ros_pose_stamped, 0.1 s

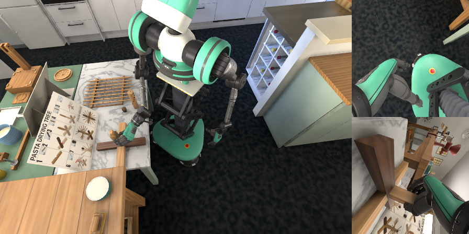R 491 -77 853, 64 -65 -42, 70 72 -5, 30, tips 14 24 124, 22 69 126, 4 69 125, -13 68 122, -27 67 109. L -1 282 519, -5 -69 -72, -48 -62 62, 96, tips 15 12 123, 21 -106 124, 4 -106 125, -13 -107 122, -28 -104 102. Base. Camera 577 451 1718, -40 -35 -85, -62 78 -3
right_pose: {position: {x: 0.4907, y: -0.0768, z: 0.8525}, orientation: {x: 0.306, y: 0.784, z: -0.221, w: 0.492}}
right_gripper: {position: 0.0301}
right_thumb: {thumb_x: 0.0144, thumb_y: 0.0236, thumb_z: 0.1243}
right_index: {index_x: 0.0221, index_y: 0.0687, index_z: 0.1257}
right_middle: {middle_x: 0.0041, middle_y: 0.0687, middle_z: 0.1254}
right_ring: {ring_x: -0.0126, ring_y: 0.0681, ring_z: 0.1221}
right_little: {little_x: -0.0273, little_y: 0.0670, little_z: 0.1095}
left_pose: {position: {x: -0.0005, y: 0.2821, z: 0.5195}, orientation: {x: 0.896, y: -0.241, z: 0.068, w: 0.366}}
left_gripper: {position: 0.0960}
left_thumb: {thumb_x: 0.0151, thumb_y: 0.0120, thumb_z: 0.1231}
left_index: {index_x: 0.0211, index_y: -0.1057, index_z: 0.1242}
left_middle: {middle_x: 0.0040, middle_y: -0.1062, middle_z: 0.1253}
left_ring: {ring_x: -0.0125, ring_y: -0.1069, ring_z: 0.1216}
left_little: {little_x: -0.0281, little_y: -0.1044, little_z: 0.1022}
base: {forward: 0.0000, left: 0.0000, turn_left: 0.000}

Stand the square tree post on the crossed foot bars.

right_pose: {position: {x: 0.4906, y: -0.0770, z: 0.8502}, orientation: {x: 0.305, y: 0.785, z: -0.222, w: 0.492}}
right_gripper: {position: 0.0150}
right_thumb: {thumb_x: 0.0114, thumb_y: 0.0544, thumb_z: 0.1134}
right_index: {index_x: 0.0212, index_y: 0.0516, index_z: 0.1207}
right_middle: {middle_x: 0.0046, middle_y: 0.0598, middle_z: 0.1224}
right_ring: {ring_x: -0.0120, ring_y: 0.0637, ring_z: 0.1210}
right_little: {little_x: -0.0271, little_y: 0.0649, little_z: 0.1092}
left_pose: {position: {x: -0.0007, y: 0.2820, z: 0.5195}, orientation: {x: 0.896, y: -0.241, z: 0.068, w: 0.366}}
left_thumb: {thumb_x: 0.0150, thumb_y: 0.0120, thumb_z: 0.1231}
left_index: {index_x: 0.0211, index_y: -0.1056, index_z: 0.1242}
